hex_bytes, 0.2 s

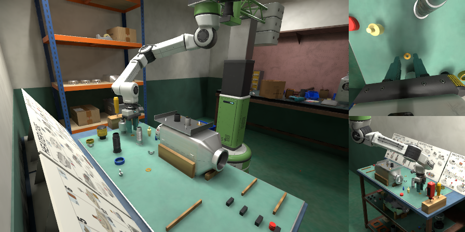R -227 360 870, 0 100 0, -54 0 -84, 34. Base. Camera 407, 1 30 95, 100 -2 0

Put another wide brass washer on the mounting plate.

7E37FC82E800800800A22800800800
